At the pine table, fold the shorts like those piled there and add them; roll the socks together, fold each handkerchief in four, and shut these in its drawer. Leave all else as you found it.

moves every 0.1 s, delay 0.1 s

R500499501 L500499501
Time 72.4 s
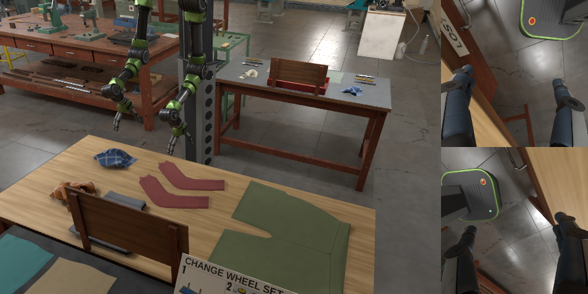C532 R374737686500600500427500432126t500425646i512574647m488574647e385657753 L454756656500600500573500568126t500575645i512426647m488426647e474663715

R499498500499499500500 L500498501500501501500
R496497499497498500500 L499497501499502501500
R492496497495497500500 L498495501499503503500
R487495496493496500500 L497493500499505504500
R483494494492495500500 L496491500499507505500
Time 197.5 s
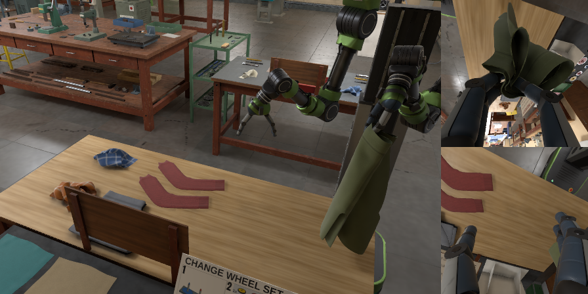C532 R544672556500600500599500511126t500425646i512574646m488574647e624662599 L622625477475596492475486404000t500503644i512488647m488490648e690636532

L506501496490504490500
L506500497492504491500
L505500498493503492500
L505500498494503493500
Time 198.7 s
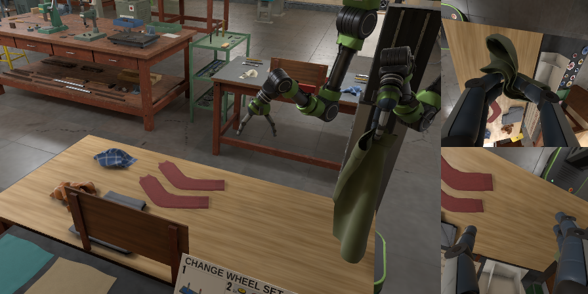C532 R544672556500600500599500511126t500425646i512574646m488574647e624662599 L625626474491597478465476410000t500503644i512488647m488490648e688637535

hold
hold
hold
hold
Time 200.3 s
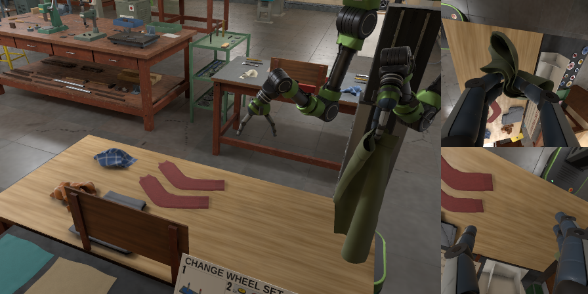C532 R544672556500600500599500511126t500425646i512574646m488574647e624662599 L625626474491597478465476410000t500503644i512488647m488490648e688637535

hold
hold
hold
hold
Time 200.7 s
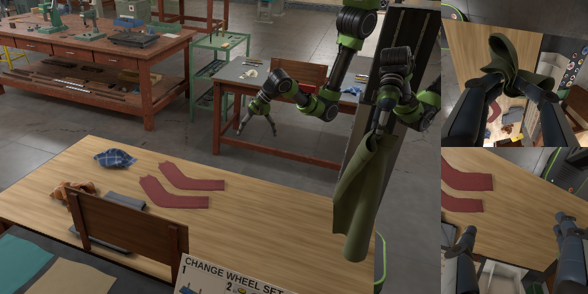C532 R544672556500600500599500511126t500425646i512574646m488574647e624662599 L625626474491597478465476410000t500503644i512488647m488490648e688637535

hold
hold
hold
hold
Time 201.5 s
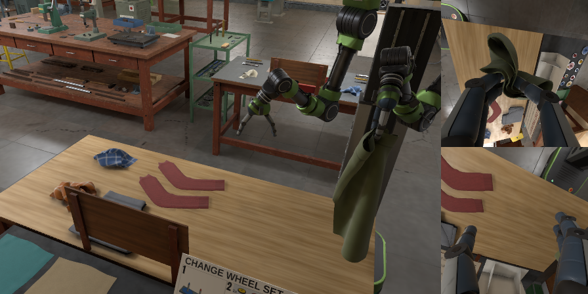C532 R544672556500600500599500511126t500425646i512574646m488574647e624662599 L625626474491597478465476410000t500503644i512488647m488490648e688637535

hold
hold
hold
hold
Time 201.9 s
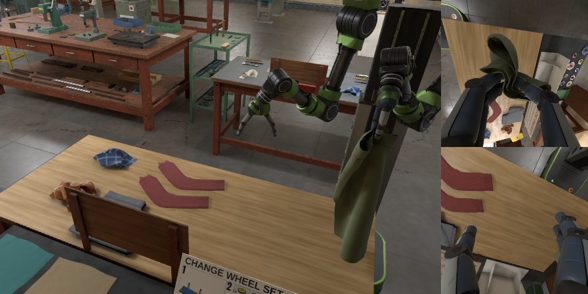C532 R544672556500600500599500511126t500425646i512574646m488574647e624662599 L625626474491597478465476410000t500503644i512488647m488490648e688637535

hold
hold
hold
hold
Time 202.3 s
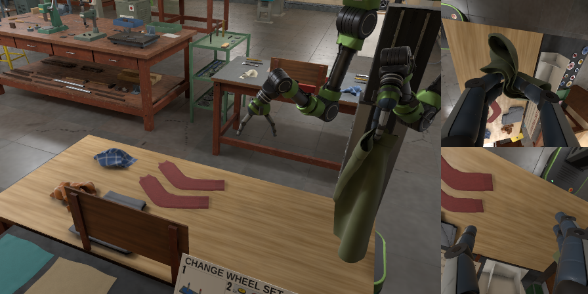C532 R544672556500600500599500511126t500425646i512574646m488574647e624662599 L625626474491597478465476410000t500503644i512488647m488490648e688637535

hold
hold
hold
hold
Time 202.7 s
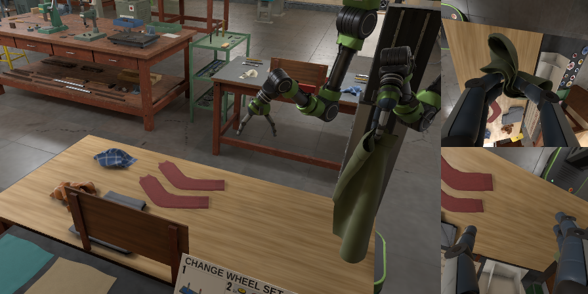C532 R544672556500600500599500511126t500425646i512574646m488574647e624662599 L625626474491597478465476410000t500503644i512488647m488490648e688637535

hold
hold
hold
hold
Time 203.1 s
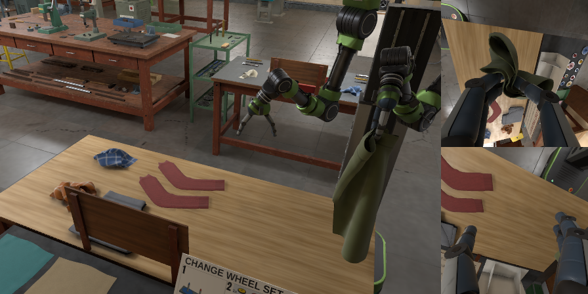C532 R544672556500600500599500511126t500425646i512574646m488574647e624662599 L625626474491597478465476410000t500503644i512488647m488490648e688637535

hold
hold
hold
hold
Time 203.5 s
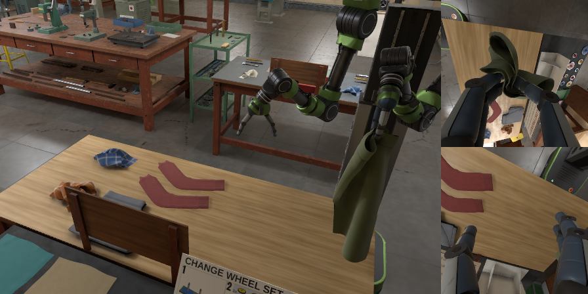C532 R544672556500600500599500511126t500425646i512574646m488574647e624662599 L625626474491597478465476410000t500503644i512488647m488490648e688637535

hold
hold
hold
hold
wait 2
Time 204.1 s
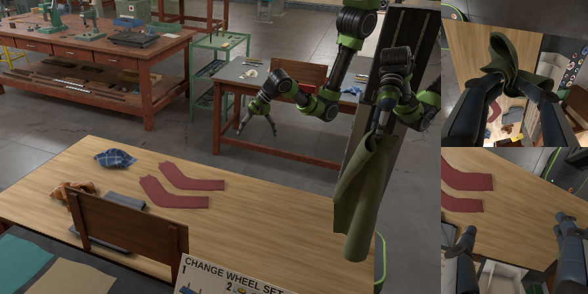C532 R544672556500600500599500511126t500425646i512574646m488574647e624662599 L625626474491597478465476410000t500503644i512488647m488490648e688637535

hold
hold
B499498500
B496493500
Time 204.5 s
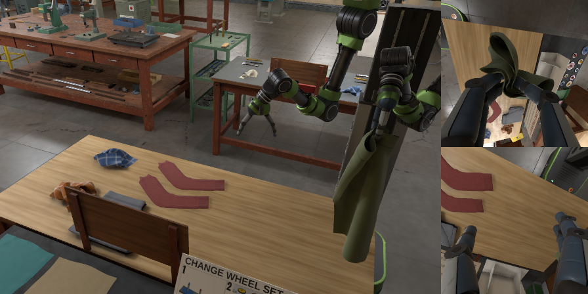C532 R544672556500600500599500511126t500425646i512574646m488574647e623662599 L625626474491597478465476410000t500503644i512488647m488490648e688637535

B493487500
R499499503 B490481500
B487475500
B484469500
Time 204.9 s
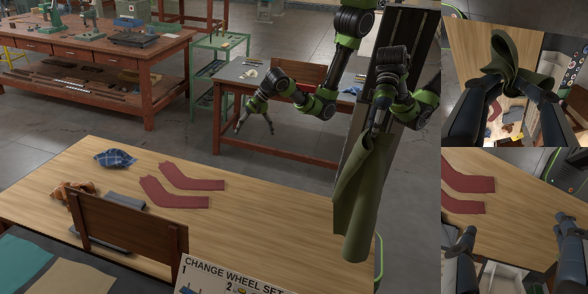C532 R540672562500600500599500511126t500425646i512574646m488574647e618662606 L621626479491597478465476409000t500503644i512488647m488490648e682637542

B482464500
B479460500
L501499501 B477456500
B475452500
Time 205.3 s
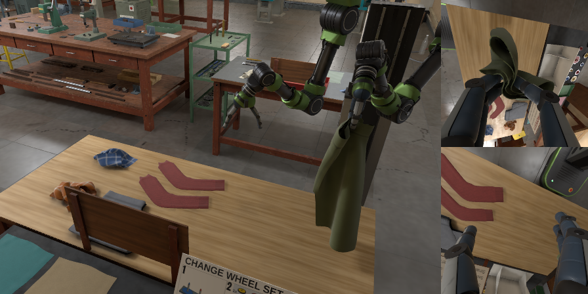C532 R527672576500600500599500511126t500425646i512574646m488574647e604662620 L608626493491597478465476410000t500503644i512488647m488490648e669637557

B473448500
B471445500
B470443500
B469441500
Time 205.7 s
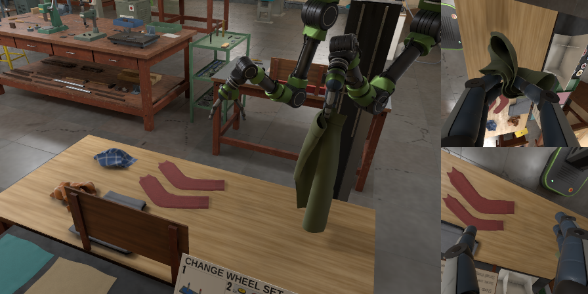C532 R510672596500600500599500511126t500425646i512574646m488574647e587662641 L591626513491597478465476409000t500503644i512488647m488490648e651637577

B468439500
B468439500
B468439500
B468440500
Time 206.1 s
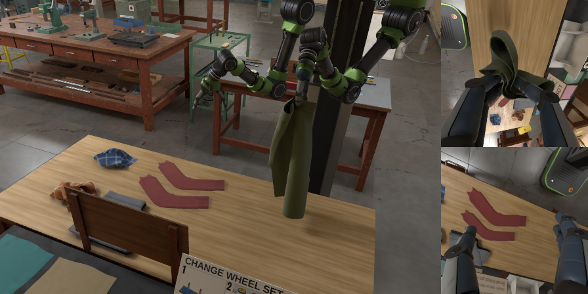C532 R490672619500600500599500511126t500425646i512574646m488574647e567662664 L570626536491597478465476410000t500503644i512488647m488490648e632637600

B469440500
B470442500
B471444500
B472447500
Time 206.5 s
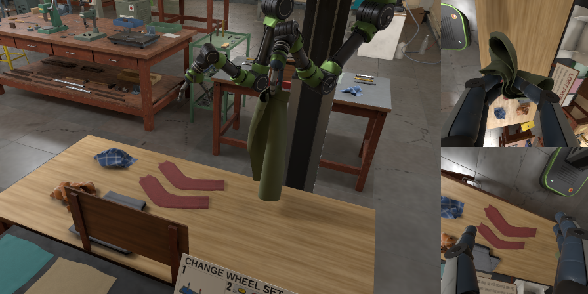C532 R471672641500600500599500511126t500425646i512574646m488574647e548662686 L551626558491597478465476410000t500503644i512488647m488490648e613637622

B474450500
B476454500
B478459500
B481463500
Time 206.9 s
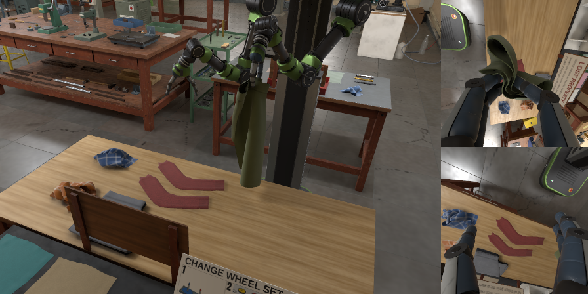C532 R454672659500600500599500511126t500425646i512574646m488574647e532662703 L535626577491597478465476410000t500503644i512488647m488490648e597637640

B484468500
B486473500
B488479500
B492485500
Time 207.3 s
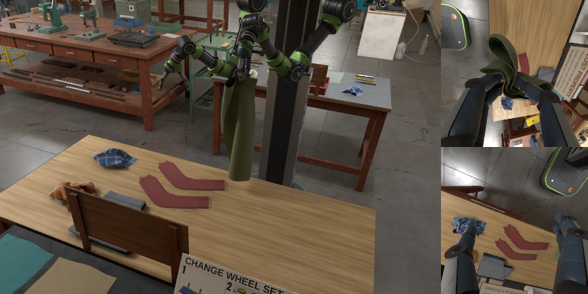C532 R445672671500600500599500511126t500425646i512574646m488574647e523662714 L525626588491597478465476410000t500503644i512488647m488490648e588637650

B495491500
hold
hold
hold
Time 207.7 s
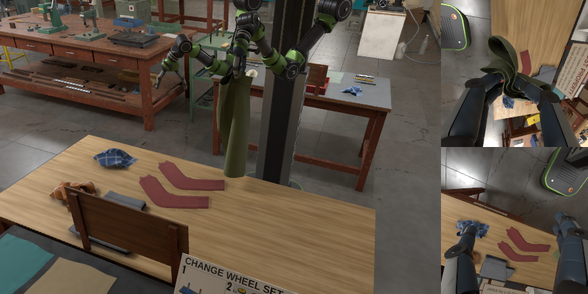C532 R442672674500600500599500511126t500425646i512574646m488574647e522662716 L523626591491597478465476410000t500503644i512488647m488490648e587637652

hold
hold
hold
L501498502
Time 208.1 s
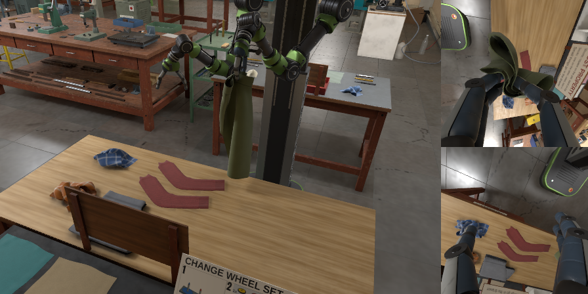C532 R443672673500600500599500511126t500425646i512574646m488574647e522662716 L523626591491597478465476409000t500503644i512488647m488490648e586637652

hold
hold
hold
hold
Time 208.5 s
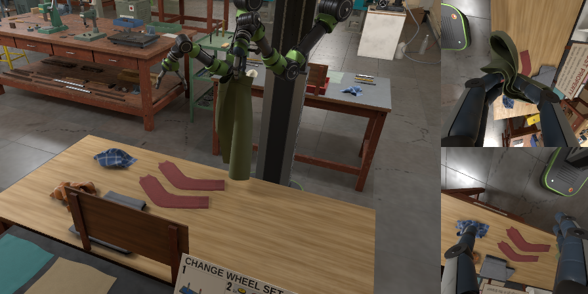C532 R442672673500600500599500511126t500425646i512574646m488574647e522662716 L523626591491597478465476410000t500503644i512488647m488490648e587637652

hold
hold
hold
hold
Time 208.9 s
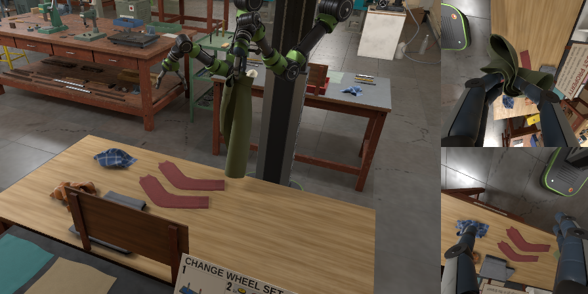C532 R442672673500600500599500511126t500425646i512574646m488574647e522662716 L523626591491597478465476410000t500503644i512488647m488490648e587637652

hold
hold
hold
hold
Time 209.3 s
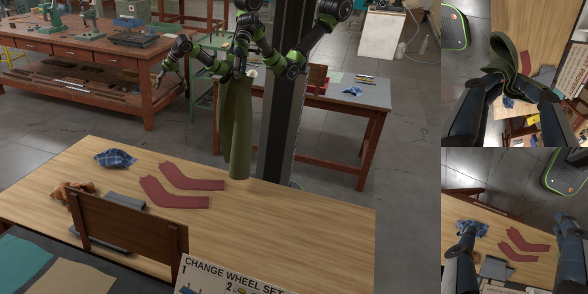C532 R442672673500600500599500511126t500425646i512574646m488574647e522662716 L523626591491597478465476410000t500503644i512488647m488490648e587637652

hold
hold
hold
hold
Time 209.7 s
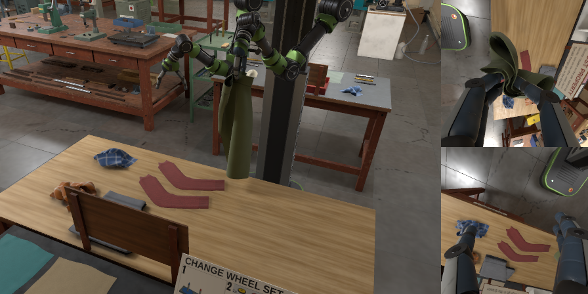C532 R442672673500600500599500511126t500425646i512574646m488574647e522662716 L523626591491597478465476410000t500503644i512488647m488490648e587637652

hold
hold
hold
hold
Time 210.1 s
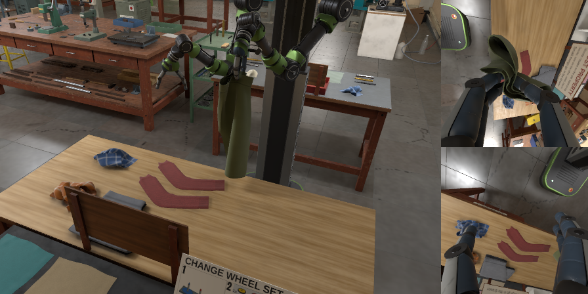C532 R442672673500600500599500511126t500425646i512574646m488574647e522662716 L523626591491597478465476410000t500503644i512488647m488490648e587637652

hold
hold
hold
hold
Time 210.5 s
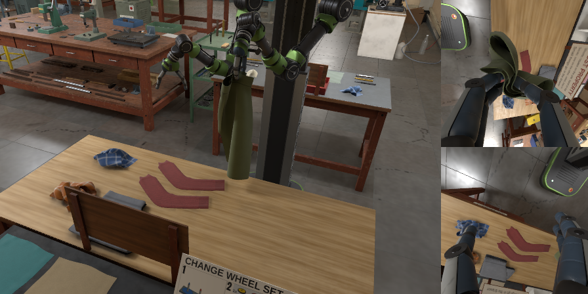C532 R442672673500600500599500511126t500425646i512574646m488574647e522662716 L523626591491597478465476410000t500503644i512488647m488490648e587637652

hold
hold
hold
hold
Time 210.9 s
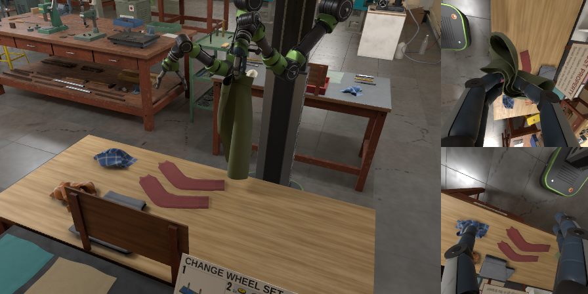C532 R442672673500600500599500511126t500425646i512574646m488574647e522662716 L523626591491597478465476410000t500503644i512488647m488490648e587637652

hold
hold
L503498502
L503498503500499501500
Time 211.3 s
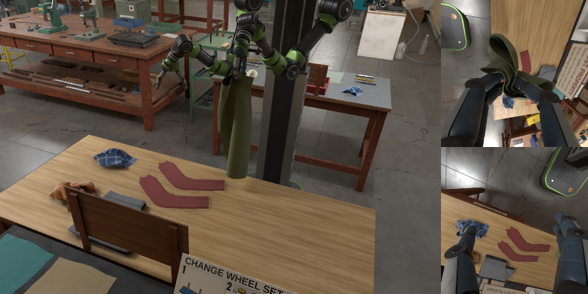C532 R442672673500600500599500511126t500425646i512574646m488574647e522662716 L523626591491597478465476410000t500503644i512488647m488490648e587637652

L504499503
L504499504501499501500
L505498504501499502500
L506498504501498502500
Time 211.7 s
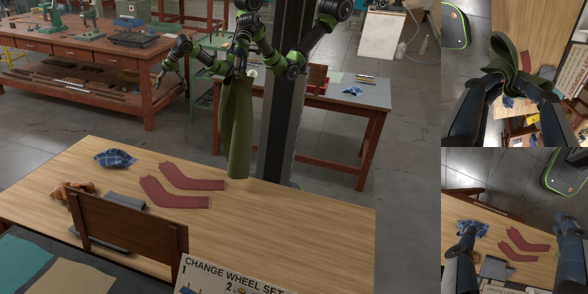C532 R442672673500600500599500511126t500425646i512574646m488574647e522662716 L524626592491597478466476409000t500503644i512488647m488490648e587637652

L506498505501498503500
L507499506502498503500
L507499506502497503500
L507499506502497504500
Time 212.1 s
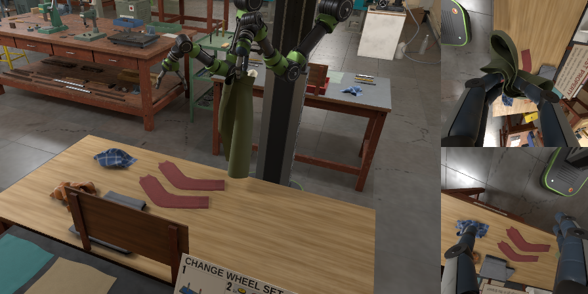C532 R442672673500600500599500511126t500425646i512574646m488574647e522662716 L525626593488597480469477408000t500503644i512488647m488490648e588638653

L508499507503496504500
L508499507503496504500
L509499508503496505500
L509499508503496505500
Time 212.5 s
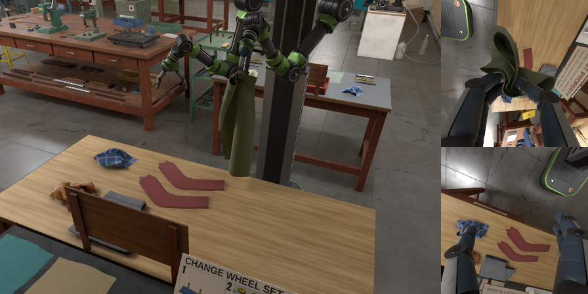C532 R442672673500600500599500511126t500425646i512574646m488574647e522662716 L527626595484597483475479406000t500503644i512488647m488490648e590640653

L510500509504495506500
L511500509504495506500
L511500509505494507500
L511500509505494507500
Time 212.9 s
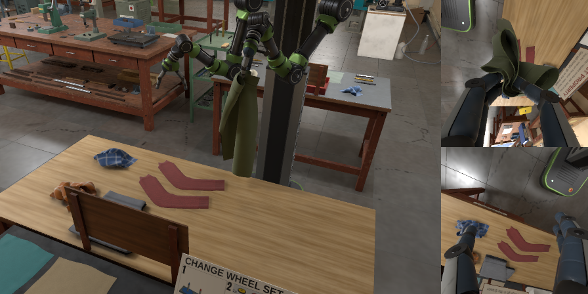C532 R442672673500600500599500511126t500425646i512574646m488574647e522662716 L530627598478597486481482403000t500503644i512488647m488490648e593642654

L512501510505493508500
L512502510505493508500
L513502511506492509500
L513502512506492509500i500524488
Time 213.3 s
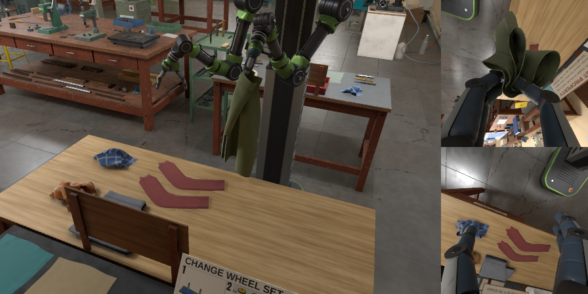C532 R442672673500600500599500511126t500425646i512574646m488574647e522662716 L533627601470595490491487401000t500503644i512488647m488490648e596645655

L514502512507491509500
L514503512507491509500
L515504512507490510500
L515505512507490511500
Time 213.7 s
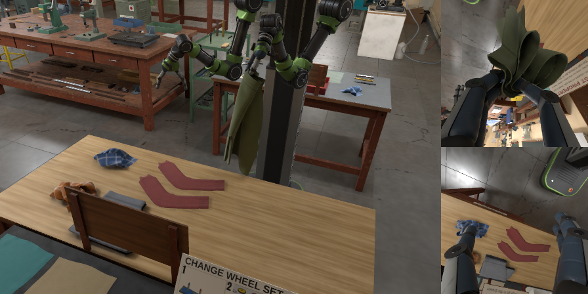C532 R442672673500600500599500511126t500425646i512574646m488574647e522662716 L537629605460592494503494400000t500503644i512488647m488490648e601649657

L515505512508489511500
L515505512508489511500
L515506512508489511500
L514507512508489511500
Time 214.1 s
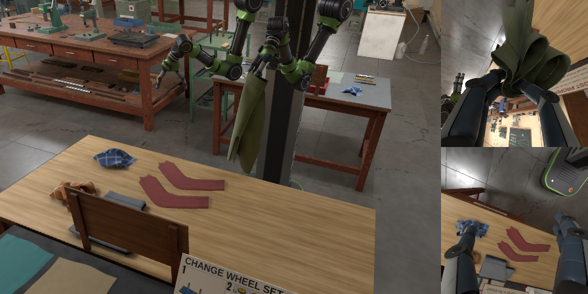C532 R442672673500600500599500511126t500425646i512574646m488574647e522662716 L542631609449586496516505401000t500503644i512488647m488490648e608653660

L514508511508489511500
L514509510508488511500
L514511508508488511500
L514512507508488511500
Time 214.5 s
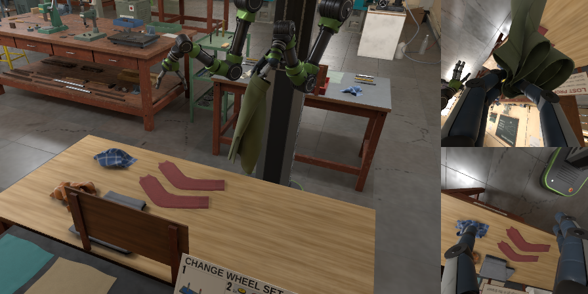C532 R442672673500600500599500511126t500425646i512574646m488574647e522662716 L546634612439579497528517406000t500503644i512488647m488490648e615657664

L513513506508488511500
L513513505508488511500
L513514504508487511500
L513514503508487511500
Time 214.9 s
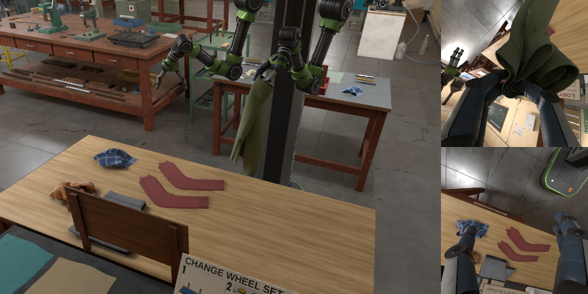C532 R442672673500600500599500511126t500425646i512574646m488574647e522662716 L550639614430571494538531413000t500503644i512488647m488490648e624661670

L512515503508487511500
L512515502508487511500
L512515502509487511500
L512515502509486511500
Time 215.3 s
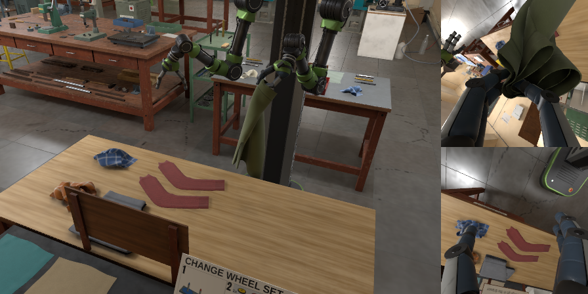C532 R442672673500600500599500511126t500425646i512574646m488574647e522662716 L553644614422562489546545423000t500503644i512489647m488490648e633663677

L512515501509486511500
L511515501508486511500
L511515501508486511500
L511515501509486511500
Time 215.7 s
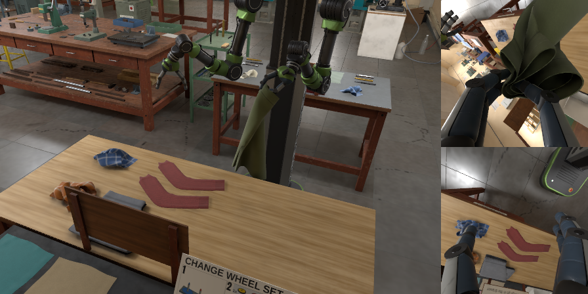C532 R443672673500600500599500511126t500425646i512574646m488574647e522662716 L557649614417553482551559437000t500503644i512489647m488490648e640664685

L512515501509485511500
L511514500509485510500
L511514500509485510500
L511515500509485510500
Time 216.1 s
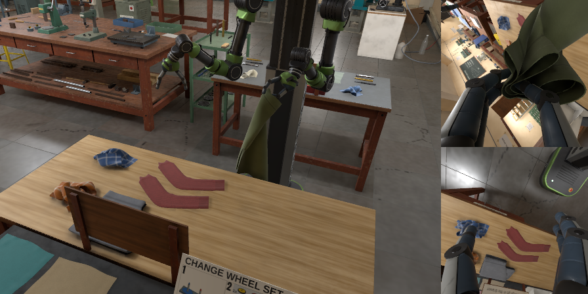C532 R443672673500600500599500511126t500425646i512574646m488574647e522662715 L560655614415545473553571454000t500503644i512489647m488490648e647664692

L511515500509485511500
L511515501509485511500
L511514501509485511500
L512514500509485510500
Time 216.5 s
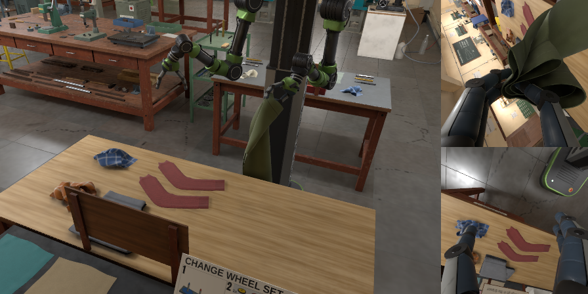C532 R443672673500600500599500511126t500425646i512574646m488574647e521662715 L563660613416538462550582472000t500503644i512489647m488490648e652663698

L512514500510484510500
L511513500509485510500
L508509501506489507500
hold
